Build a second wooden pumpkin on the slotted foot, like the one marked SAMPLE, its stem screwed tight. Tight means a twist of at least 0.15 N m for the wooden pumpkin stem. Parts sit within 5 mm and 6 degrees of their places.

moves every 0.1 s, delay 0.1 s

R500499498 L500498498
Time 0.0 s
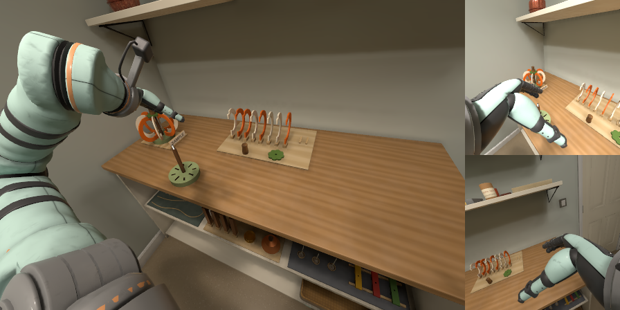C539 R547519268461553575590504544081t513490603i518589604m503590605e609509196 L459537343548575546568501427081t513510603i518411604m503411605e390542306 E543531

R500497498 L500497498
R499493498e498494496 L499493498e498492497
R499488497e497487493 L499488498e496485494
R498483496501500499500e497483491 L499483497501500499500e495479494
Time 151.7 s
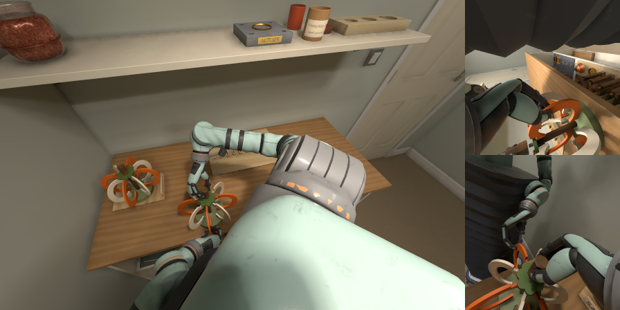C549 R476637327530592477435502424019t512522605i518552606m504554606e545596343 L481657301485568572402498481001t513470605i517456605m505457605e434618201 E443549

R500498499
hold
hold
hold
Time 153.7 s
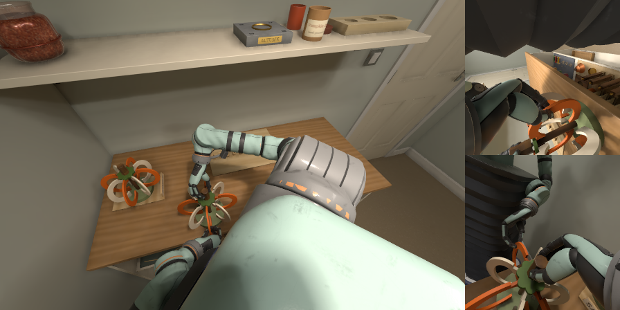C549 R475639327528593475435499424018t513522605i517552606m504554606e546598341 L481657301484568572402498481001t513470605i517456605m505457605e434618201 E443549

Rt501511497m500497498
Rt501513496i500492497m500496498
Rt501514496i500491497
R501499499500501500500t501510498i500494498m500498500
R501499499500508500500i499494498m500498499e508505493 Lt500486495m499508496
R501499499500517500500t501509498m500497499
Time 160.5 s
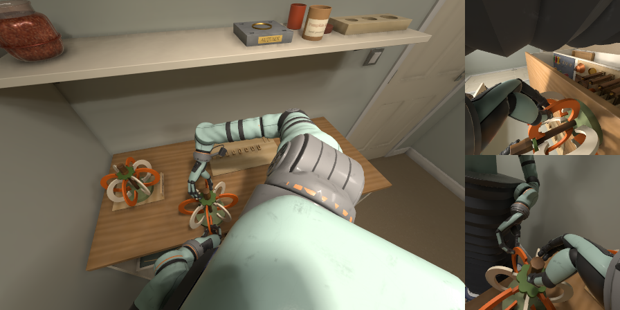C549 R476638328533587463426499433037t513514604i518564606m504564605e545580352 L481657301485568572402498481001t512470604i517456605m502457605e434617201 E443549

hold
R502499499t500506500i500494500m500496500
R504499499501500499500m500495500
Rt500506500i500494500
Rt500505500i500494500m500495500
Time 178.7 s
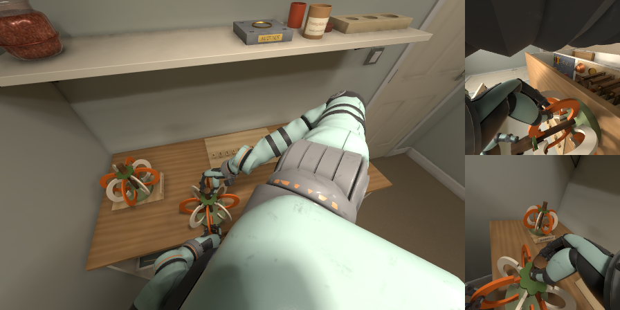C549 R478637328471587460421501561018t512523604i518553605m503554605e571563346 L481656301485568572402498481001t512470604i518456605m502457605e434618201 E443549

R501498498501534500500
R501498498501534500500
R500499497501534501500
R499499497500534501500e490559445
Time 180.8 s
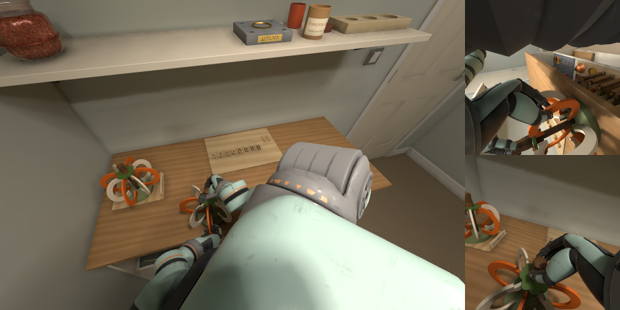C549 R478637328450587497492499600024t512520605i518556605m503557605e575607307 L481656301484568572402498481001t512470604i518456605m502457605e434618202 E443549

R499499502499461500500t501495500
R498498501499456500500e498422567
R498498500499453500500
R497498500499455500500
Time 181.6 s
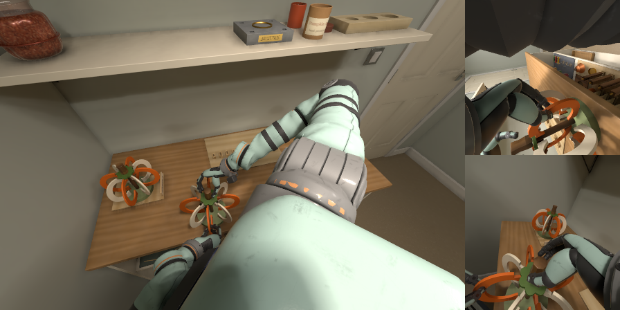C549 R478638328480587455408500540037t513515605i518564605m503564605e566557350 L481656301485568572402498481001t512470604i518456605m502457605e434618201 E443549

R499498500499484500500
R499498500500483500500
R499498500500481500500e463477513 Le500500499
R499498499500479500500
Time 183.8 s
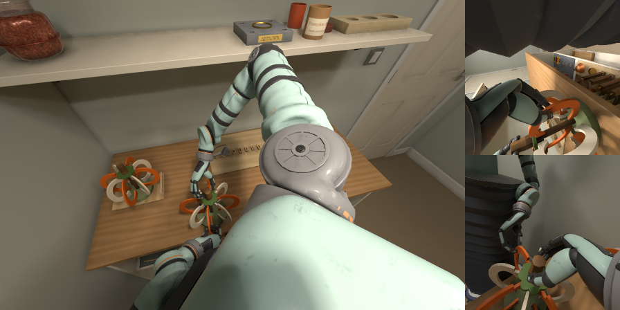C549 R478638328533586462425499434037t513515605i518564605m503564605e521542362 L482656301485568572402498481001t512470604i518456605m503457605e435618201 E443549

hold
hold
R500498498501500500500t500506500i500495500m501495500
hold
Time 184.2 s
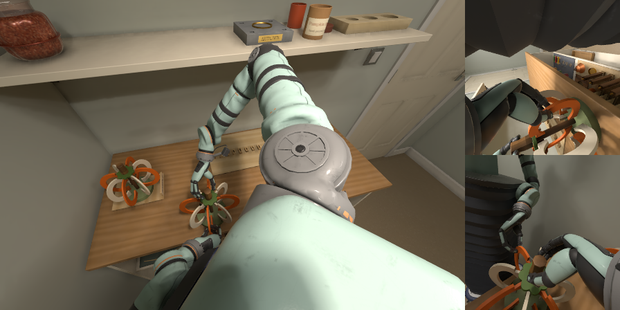C549 R478638328533586462425499434037t513515605i518564605m503564605e521542362 L482656301485568572402498481001t512470604i518456605m503457605e435618201 E443549

R500498498t500506500i500495500m500495500
Rt500505500i500495500m500495500
Rt500505500i500495500m500495500
Ri500495500m500495500
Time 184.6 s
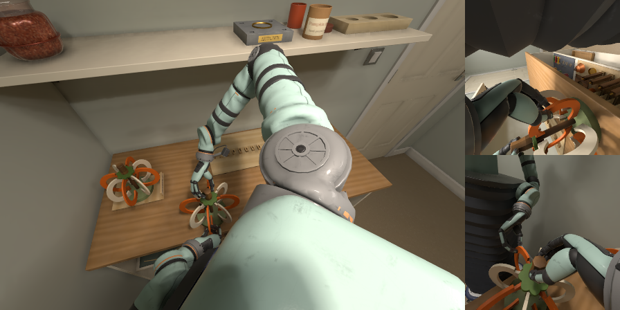C549 R478637328533587462425500434024t513521605i518557605m503558605e521542362 L482656301485568572402498481001t512470604i518456605m503457605e435618201 E443549

Rt500499500i500495500m500494500
R500498499501501500500t500502499i500499499m500499499
R501498499501508500500t500507498i499496499m500498499
R502499499500517500500t501514496i499494498m500498498
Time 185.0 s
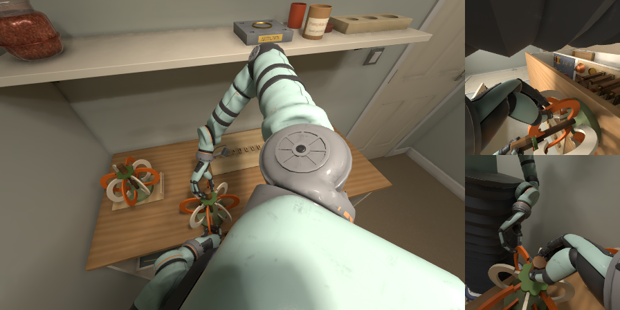C549 R478637328532587462424500435021t513521605i518555605m503555606e521542362 L482656301485568572402498481001t512470604i518456605m503457605e435618201 E443549

R502499500500525500500t501515496i499492498m500496498
R502498500500531500500t502514496m500495498
R502498499500533501500i500492497
R501498499500533501500
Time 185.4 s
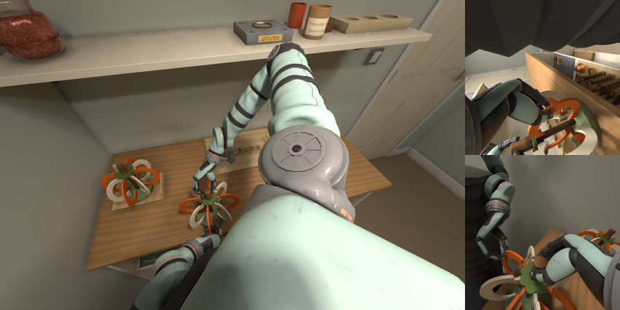C549 R478638328518587454406501465018t512524604i517554605m503555605e533541361 L482656301485568572402498481001t513470604i518456605m503457605e435618201 E443549

R501498499500530500500
R501498499500527500500
R501498499500524501500
R502498498500521501500
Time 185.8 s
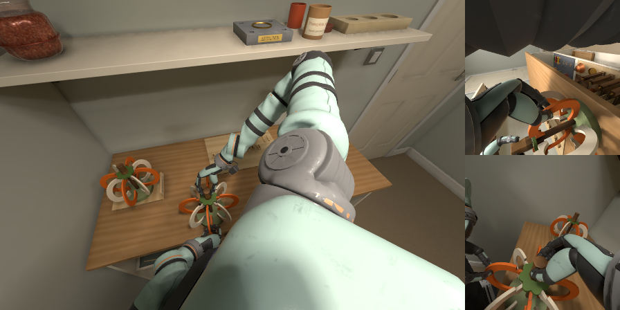C549 R477638328493587451401500515018t512524604i518554605m503555605e548544358 L481656301485568572402498481001t513470604i518456605m503457605e434618201 E443549

R502498498500519500500
R502498499500518500500e534526482
R501499498501522501500
R501499498501529501500e537541471
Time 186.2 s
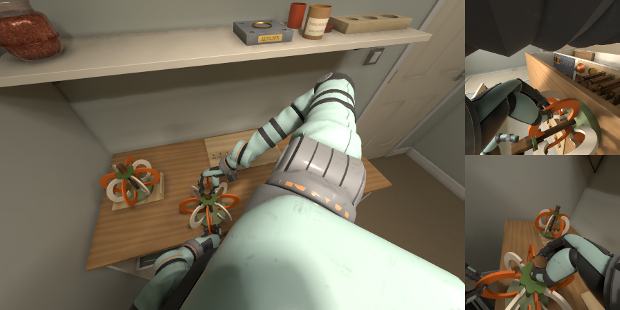C549 R478638328480587455410501543018t512524604i518554605m503555605e563554352 L481656301485568572402498481001t513470604i518456605m503457605e434618201 E443549

R502498499500533501500
R501498498500535501500
R501498498501535500500
R501498498501535500500
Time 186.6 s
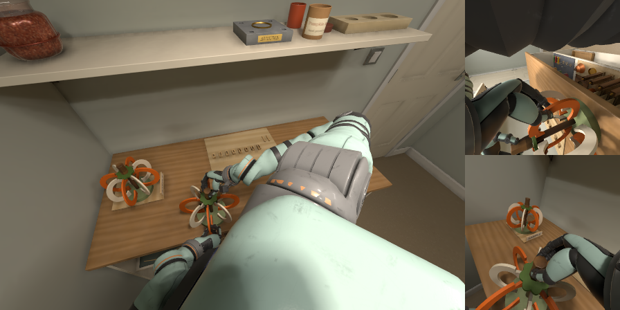C549 R478638328460587470441501581018t512524604i518554605m503555605e577573339 L481656301485568572402498481001t513470604i518456605m503457605e434618201 E443549

R500498498501534500500e500559451
R499498497501534500500
R499499497501531500500
R499499497501525500500t503513497i499492498e481540455
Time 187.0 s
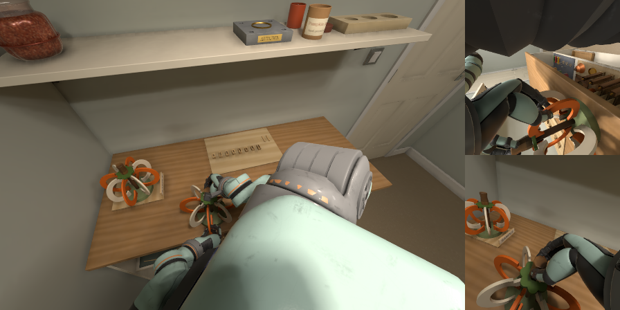C549 R478638328451587493488501599018t512524604i518554605m503555605e577599317 L481656301485568572402498481001t512470604i518456605m503457605e434618201 E443549

R499498497500516500500
R499498499500507500500
hold
hold
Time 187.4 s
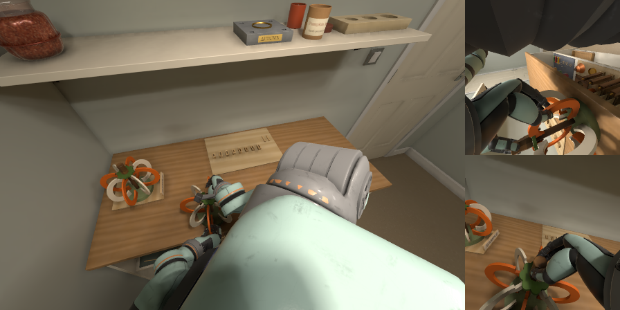C549 R478637328451587503507500600018t513524604i518554605m503555605e572610304 L482656301485568572402498481001t512470604i518456605m503457605e434618202 E443549

hold
hold
hold
R498498499
hold
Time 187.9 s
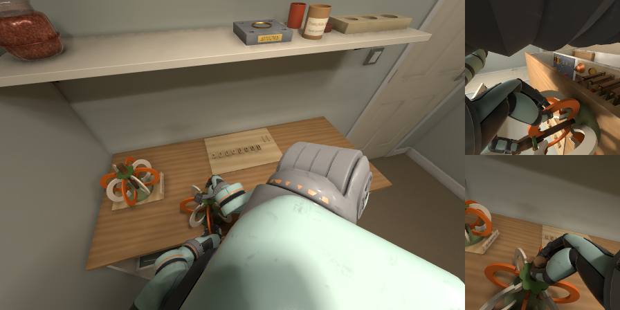C549 R478637328451587503507500600018t513524604i518554605m503555605e572610304 L481656301484568572402498481001t513470604i518456605m503457605e434618201 E443549

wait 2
R499498499t501506498i500496499m500498499
R499497499t500499500i500501500m500501500
hold
R499498499500499500500t500499500i500502500m500502500
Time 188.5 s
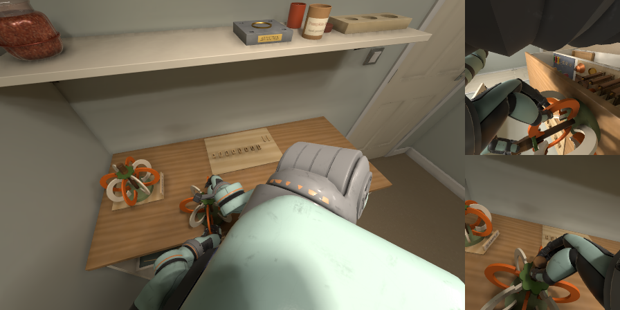C549 R478637328451587503507500600020t512523604i518554605m503556605e571610304 L481656301484568572402498481001t513470604i518456605m503457605e434618201 E443549

R500499499501493500500t500498500i500502500m500502500
R500499500501485500500t500497500i500504500m500504500
R500499501500476500500t500493500i500508500m500507500e520459547
R500499502500467501500
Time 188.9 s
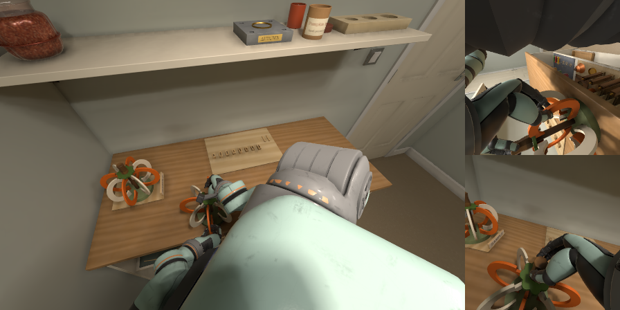C549 R478637328451587500499500600023t512521604i518556605m503558605e574606310 L481656301485568572402498481001t513470604i518456605m503457605e434618202 E443549

R500498502500460501500
R499498500499455500500
R497498499499452500500
R497498500499454500500
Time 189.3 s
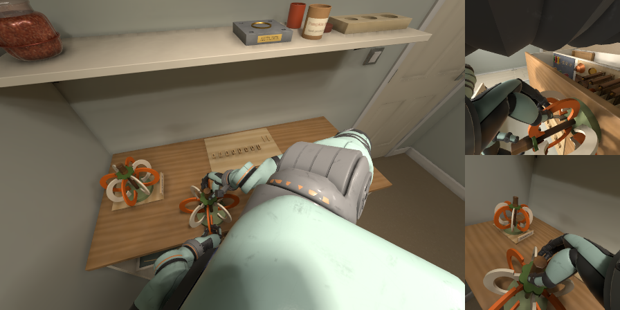C549 R477638328460587471441499581037t512515604i518564605m503564605e578577335 L481656301484568572402498481001t513470604i518456605m503457605e434618201 E443549

R498497502499466500500
R499496503499478500500
R500497500499482500500
R500498499500483500500
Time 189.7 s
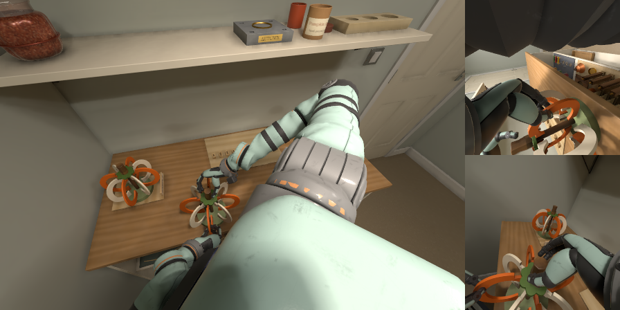C549 R478638328480587454408500540037t512514604i518564605m503564605e565556351 L481656301485568572402498481001t513470604i518456605m503457605e435618201 E443549

R499498500500484500500
R499498500500483500500
R498498499500478500500e461479512
R499499498500473499500e461485510
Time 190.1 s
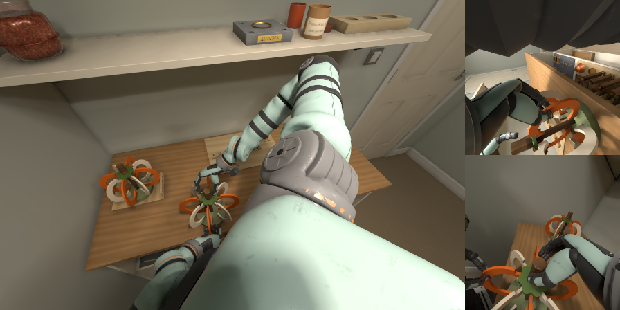C549 R477637328491586451401499515037t512514604i518564605m503564605e550545358 L481656301484568572402498481001t513470604i518456605m503457605e434618201 E443549

R499499498500469498500
R499499498500465499500
R498499497501462499500
R498499497501465499500
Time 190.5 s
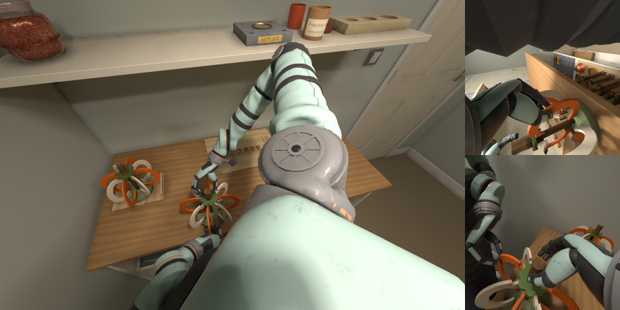C549 R478638328514586452405498470037t512514604i518564605m503564605e533541361 L481657301484568572402498481001t513470604i518456605m503457605e434618201 E443549

R498499498500471499500e469503500
R499499498500478499500e483508500
R500499497500486499500
R500498498501493500500
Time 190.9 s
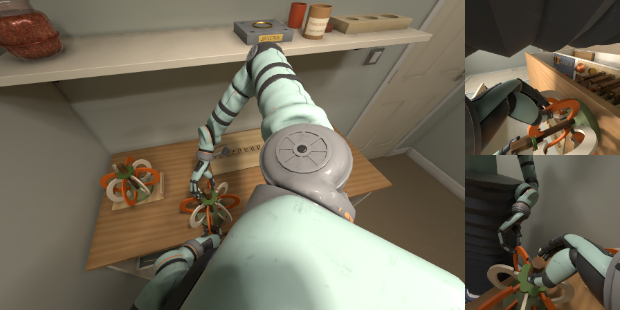C549 R478637328534586463427499432037t512514604i518564605m503564605e520541361 L482656301485568572402498481001t513470604i518456605m503457605e435618201 E443549

hold
hold
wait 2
R501498498
R502499497
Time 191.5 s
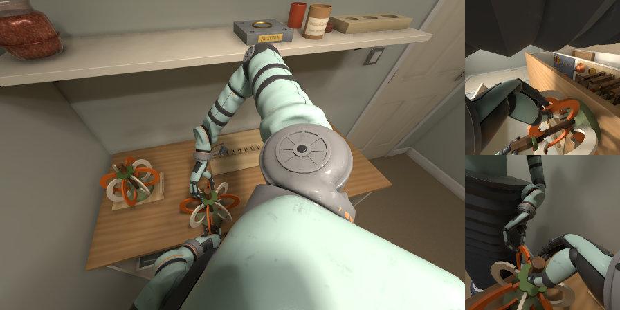C549 R478637328536587465431500428037t512514604i518564605m503564605e518542361 L482656301485568572402498481001t513470604i518456605m503457605e435618201 E443549

hold
hold
hold
R500498500t500506500i500495500m500495500
R500498500500500499500
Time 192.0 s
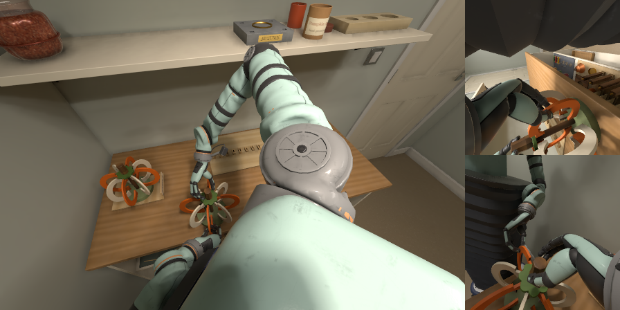C549 R478637327536587465431500428037t512514604i518564605m503564605e518542361 L482656301485568572402498481001t513470604i518456605m503457605e435618201 E443549

Ri500495500
Rt500505500i500495500m500495500
Rt500504500i500495500m500495500
Rt500504500i500495500m500495500
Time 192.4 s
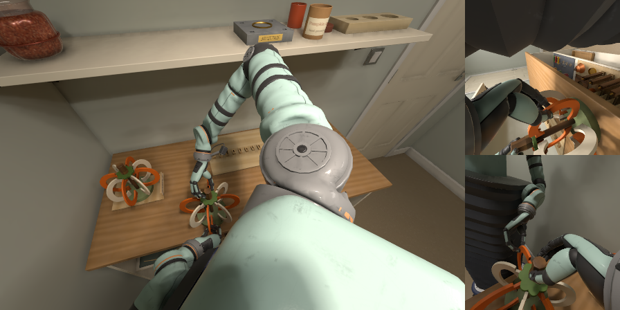C549 R478637328537586465431500428026t512520605i518558605m503559605e518542361 L482656301485568572402498481001t513470604i518456605m503457605e435618201 E443549

Rt500499500i500495500m500495500
R500498499500501500500i500499500m500497500
R501498499500508500500t501506498i500497499m501499499
R501499500500516500500t501513497i500495498m501499499
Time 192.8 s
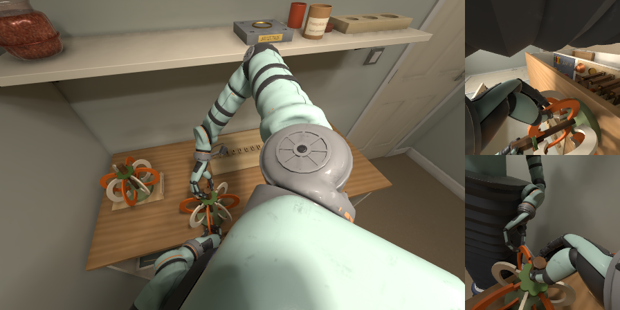C549 R478637328537586465431500428022t512520605i518554606m503554606e518541361 L482656301485568572402498481001t513470604i518456605m503457605e435618201 E443549

R502499500500523500500t502516496i500492497m500497498
R502498500500529501500m500496498
R502498500500531501500
R502498499500531500500i499492498m500495499
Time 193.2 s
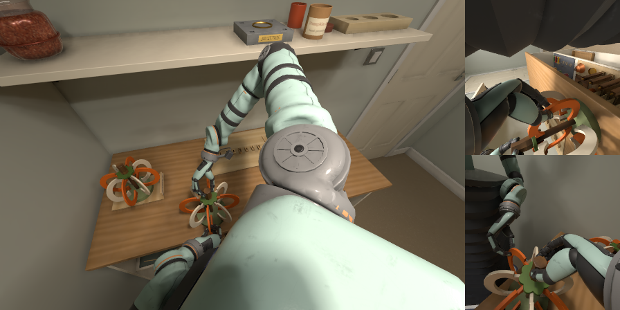C549 R478637328526586456414500450019t512523604i518554605m503555605e529541361 L482656301485568572402498481001t513470604i518456605m503457605e435618201 E443549

R501498499500531500500
R501498499500531501500
R502498499500526501500
R502498499500520500500
